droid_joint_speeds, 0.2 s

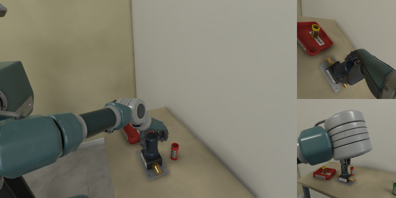R joints 113 54 -124 106 -93 37 -160, 567 -154 113, 0 0 -100, 83 56 0, 56, tips 15 11 125, 21 82 126, 4 82 126, -13 82 121, -28 85 110. Torso joints 687. Base. Camera 455 -590 535, 21 86 -46, 97 -24 -1

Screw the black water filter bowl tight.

[-0.01, 0.00, 0.01, -0.02, 0.04, 0.00, -0.05, 0.42, 0.000, 0.000, 0.000, 0.000, 0.000, 0.000, 0.000, 0.000, 0.000, 0.000, 0.000, 0.000, 0.000, 0.000, 0.000, 0.000, 0.000, 0.000, 0.00]
